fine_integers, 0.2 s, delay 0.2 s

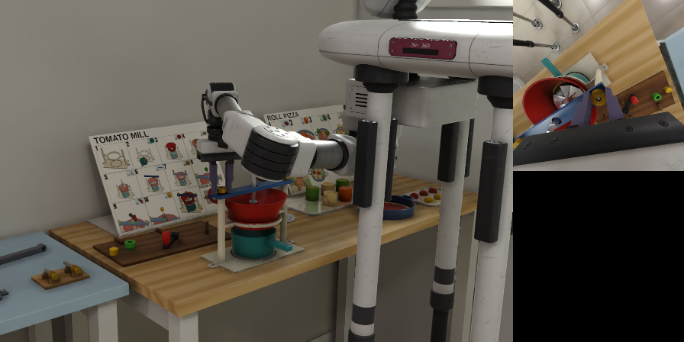R 527 205 199, 0 0 -100, 39 92 0, 25. Base. Camera -654 1184 622, 71 -66 -24, -68 -74 1
52688,20516,19875,-6185,-30778,13,2500,0,0,0

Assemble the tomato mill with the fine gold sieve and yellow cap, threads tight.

52771,20458,19872,-20086,-24127,-7,1,2,-7,-2
